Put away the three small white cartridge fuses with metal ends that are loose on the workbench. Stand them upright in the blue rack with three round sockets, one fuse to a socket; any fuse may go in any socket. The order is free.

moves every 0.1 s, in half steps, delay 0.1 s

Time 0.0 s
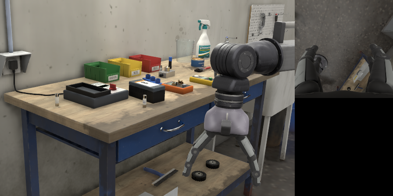C517 R544598431497599490402499521126t518426647i518574647m482574647r482426647e567537450

hold
R500500500506500500500t500506500i500494500m500494500r500506500
R501502498513500500500t500512500i500489500m500489500r500511500
R501502498510502508500t500511500i500489500m500489500r500511500
R503498499498504516500t500509499i500490499m500490499r500510499
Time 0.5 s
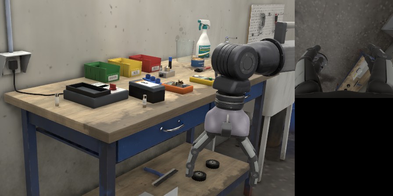C517 R544598431495600496402496522111t518437647i518563647m482563647r482437647e568537446

R503492503485506524500t500506500i500489500m500489500r500511500
R503486503478508531500t500505500i500489500m500489500r500511500
R502478505475510536500t500505500i500488500m500488500r500512500
R502468507469514538500t500507500i500489500m500489500r500511500
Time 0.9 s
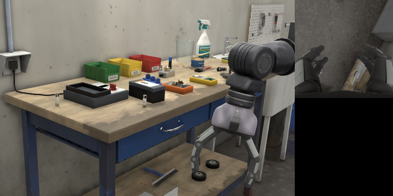C517 R544596431478597486405482527093t518444647i518552647m482552647r482448647e576537451

R494458517467518539500t500508500i500489500m500489500r500511500
R480448531464522540500t500508500i500488500m500488500r500512500
R465440551464524540500t500509500i500488500m500488500r500512500
R450434569465526538500t500509500i500488500m500488500r500512500
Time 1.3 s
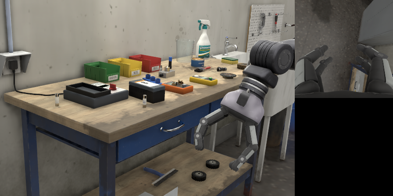C517 R539585436447579469420465548066t518455647i518536647m482536647r482464647e594537468

R436430585466528537500t500509500i500488500m500488500r500512500
R427430591466528535500t500511500i500489500m500489500r500511500
R423434598470528530500t500512500i500494500m500494500r500506500
R419440601472528526500t500512500i500496500m500496500r500504500
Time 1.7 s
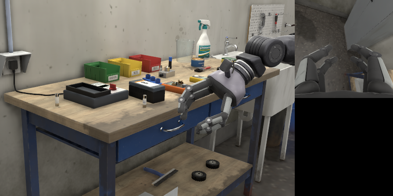C517 R525571455424555466441462571040t518468647i518524647m482524647r482476647e594537486

R419452601474528518500t500501499i500497499m500497499r500503499
R420466599479526512500t500508497i500485495m500485495r500515495
R420480599482526504500t500504500i500499500m500499500r500501500
R418492600483526500500t500503501i500503501m500503501r500497501
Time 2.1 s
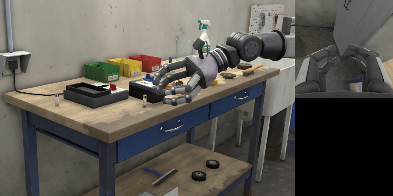C517 R508563476413543474459470586022t518477645i518515644m482515644r482485644e585537500

R419498596484524497500t500498501i500505502m500505502r500495502
R421500595484524497500t500501501i500504501m500504501r500496501
R419500601484524497500t500502500
R420500599484524497500
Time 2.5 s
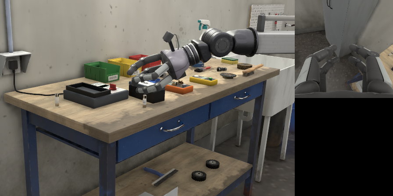C517 R491563497411542483474482595028t518477647i518521647m482521647r482479647e570537513

R418500600484524498500
R419498596485522499500
R418498598485522499500
R418500598485520499500
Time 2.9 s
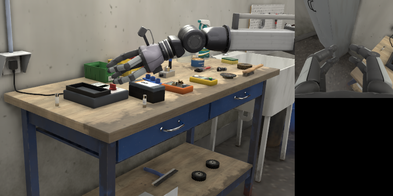C517 R476562515410542492487492599028t518478646i518522647m482522647r482478647e559537522

R418500600490520499500
R420500599492518499500
R421500595496516501500
R420498599497514501500
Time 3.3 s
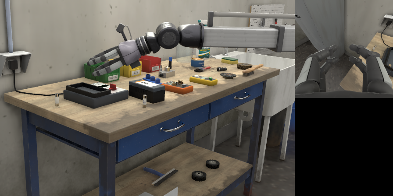C517 R458563538409542502502500600028t518478646i518522647m482522647r482478647e538537539

R418500598500514500500
R418500598500512500500
R420500599500512500500
R419498601500512500500
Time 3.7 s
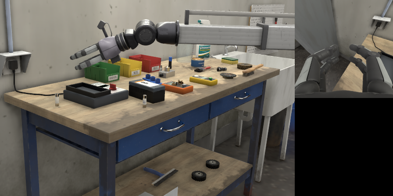C517 R441563559410542509511500599028t518478646i518522647m482522647r482478647e521537553

R418498600500512500500
R419500596500512500500
R425500592500510500500
R431498586500510500500
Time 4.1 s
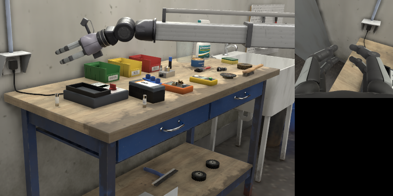C517 R424563580411542517518500598028t518478646i518522647m482522647r482478647e504537568

R443498571500508500500
R457500550
R473498533502504501500
R484498520
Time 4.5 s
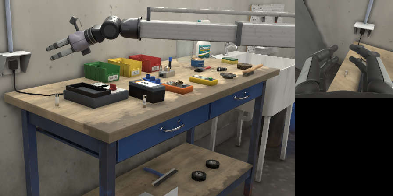C517 R415563592412542520523500597028t518478646i518522647m482522647r482478647e494537577

R494500506
R499500502500500500500
R500500500
hold
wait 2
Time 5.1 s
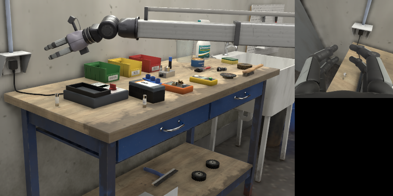C517 R414563593412542521523500597028t518478646i518522647m482522647r482478647e493537578

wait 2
R500504500
R500512500e500512500
R500528500e500528500
R500544500e500540500
R500556500e497548501
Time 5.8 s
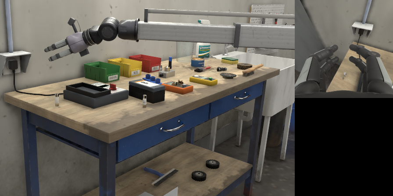C517 R414566593412542521523500597028t518478646i518522647m482522647r482478647e493542577

R500562500e496548501
R500558500e497548501
R500552500e497546501
R500552500e500546500
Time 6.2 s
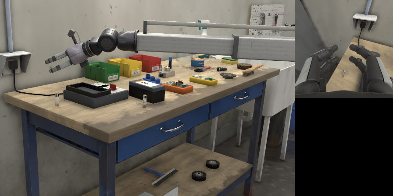C517 R414578593412544521523500597028t518478646i518522647m482522647r482478647e493552578

R500552500e500546500
R500552500e500546500
R500546500e502546501
R500534500e503540499
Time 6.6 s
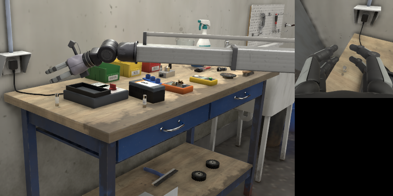C517 R414586593412544521523500597028t518478646i518522647m482522647r482478647e493559578

hold
hold
hold
hold
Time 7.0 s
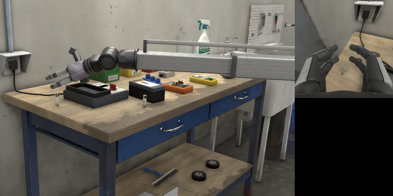C517 R414590593412542521523500597028t518478646i518522647m482522647r482478647e493565577

hold
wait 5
R502506501499500497500t500501500i500498500m500498500r500502500
R504514499498500493500t500506498i500491497m500491497r500509497
R506524500498500489500t500502500i500498500m500498500r500502500
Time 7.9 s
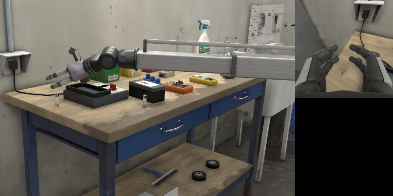C517 R414592593413544521523500597024t518480646i518519646m482519646r482481646e493565578

R504530501495500483500t500504499i500493498m500493498r500507498
R501534503496500482500t500509497i500487495m500487495r500513495
R497534501496500482500t500499501i500502501m500502501r500498501
R498528499497500484500
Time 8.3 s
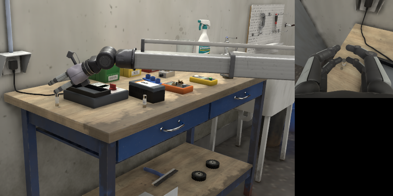C517 R415598593419555519523500597008t518487644i518510643m482510643r482490643e490565579

R498520499498500489500m500510503r500490503
R497512501498500493500m500504501r500495501
Rr500498500
hold
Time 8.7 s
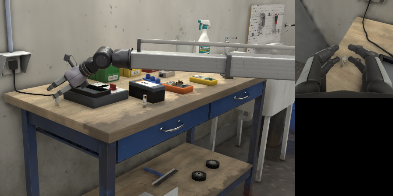C517 R415601593422559519523500597022t518481647i518519647m482519646r482480646e488565579

Rr500501500
hold
hold
Rt500504500i500497500m500497500r500502500
Rt500505500i500495500m500495500r500504500
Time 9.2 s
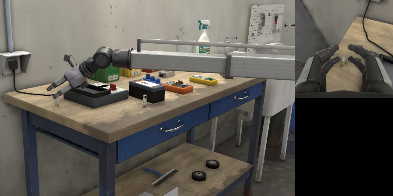C517 R415601593422559519523500597021t518482647i518518647m482519646r482481646e488565579

Rt500505500i500495500r500504500
Rt500505500i500495500m500495500r500504500
Rt500505500i500495500m500495500r500504500
Rt500505500i500495500m500495500r500504500
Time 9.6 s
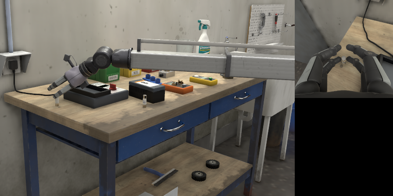C517 R415601593422559519523500597008t518489647i518512647m482514647r482485647e488565579

Rt500505500i500495500m500500499r500499500
Rt500505500i500495500m500500499r500499500
Rt500504500i500495500
Rt500503498i500496498m500493498r500507498
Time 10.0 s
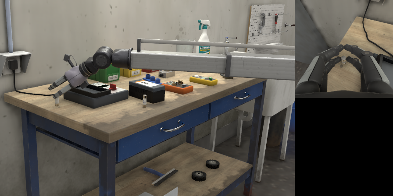C517 R415601593422559519523500597000t518494647i518508647m482514646r482484647e488565579

R500498500499500502500t500506496i500490495m500487496r500513495
R503490499502500507500t500502498i500496497m500494498r500507498
R506478502504500512500i500497498
R511462506505500521500
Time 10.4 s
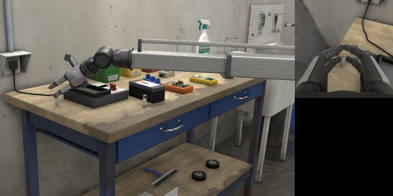C517 R415600593420557519523500597000t518494646i518507646m482512646r482486647e488565579

R516452514505502527500
R529446527506502530500
R541444545507504528500
R554452564506504525500
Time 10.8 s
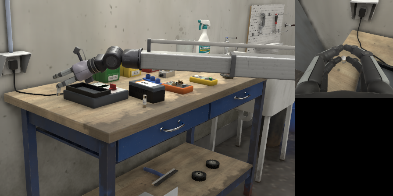C517 R420588599411538523525500597000t518494646i518507646m482512646r482486647e500565582

R562462577506506519500
R566478583503506510500
R566492587501508504500
R566498589499508502500
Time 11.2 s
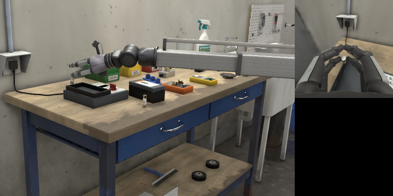C517 R432583613408530527528500596000t518494646i518507646m482512646r482486647e511565591

R567500592500508500500
R566500587500508500500
R565500587500508500500
R566500587502508501500
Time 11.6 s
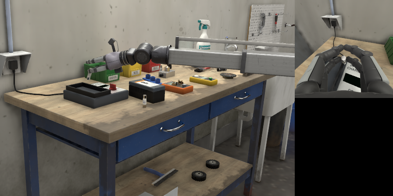C517 R448583634410530532534500594000t518494646i518507646m482512646r482486647e527565607

R570500591500508500500
R568500590500508500500
R565500587500508500500
R566500587500510500500
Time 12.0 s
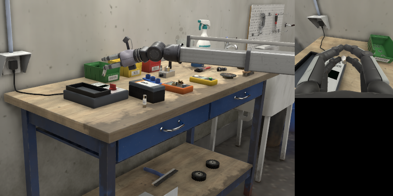C517 R462583653412530537539500592000t518494646i518507646m482512646r482486647e540565621

R566500587500510500500
R566500589501508498500
R566502589501508498500
R566500587500510500500
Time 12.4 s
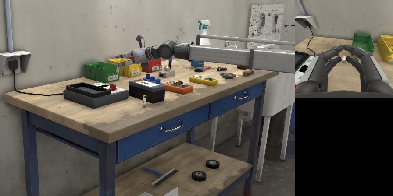C517 R476583671415530543545500589000t518494646i518507646m482512646r482486647e551565635

R566500587500510500500
R568500590500510500500
R568500590500510500500
R568500590500510500500
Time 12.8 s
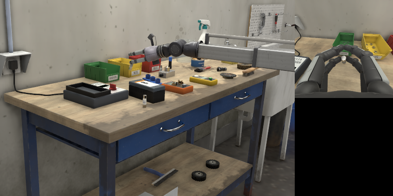C517 R490583689418530548551500586000t518494646i518507646m482512646r482486647e563565647

R566502587500510500500
R560508581499508497500
R551514571496508494500
R539522556495506490500
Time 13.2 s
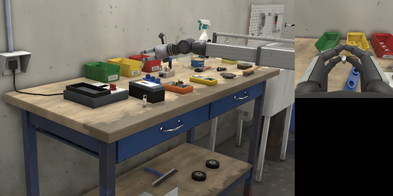C517 R501584704421531552555500584000t518494646i518507646m482512646r482486647e570565657

R528526542493504489500
R515524524493502489500
R505518510494502492500
R501510503
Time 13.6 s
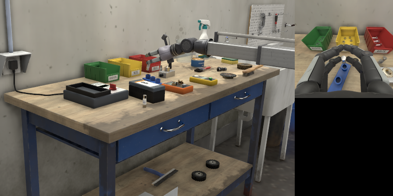C517 R507589712425540553557500582000t518494646i518507646m482512646r482486647e573565665

hold
hold
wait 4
R501506498499500497500
R501510498497500497500
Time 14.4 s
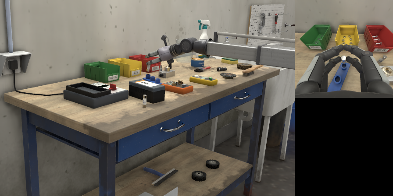C517 R507590712425541553558500582000t518494646i518507646m482512646r482486647e573565665

R498512499496500494500
R497514501496500494500
R497512503496500494500
R497510503498500495500
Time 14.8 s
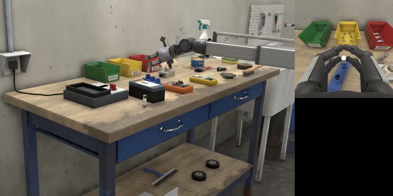C517 R507592712427545551558500582000t518494646i518507646m482512646r482486647e572565666

R499508502497500497500
R501506498497500497500
R503506499
R501506498499500497500
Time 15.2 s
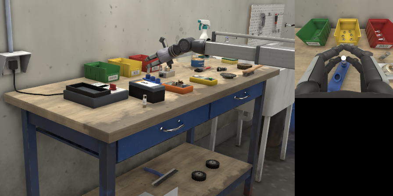C517 R507594712428548550558500582000t518494646i518507646m482512646r482486647e571565667

R500506500499500497500
R497504501499500497500
hold
R500502500
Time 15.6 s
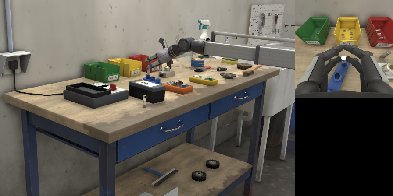C517 R506595712429549550558500582000t518494646i518507646m482512646r482486647e571565667

hold
hold
hold
R497504501498500499500
R497506503497500497500
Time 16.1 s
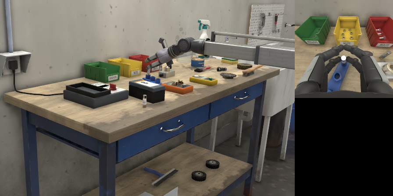C517 R506595712429550550558500582000t518494646i518507646m482512646r482486647e570565667

R497510503498500495500
R497512503496500494500
R495512502496500494500
R497512503496500494500
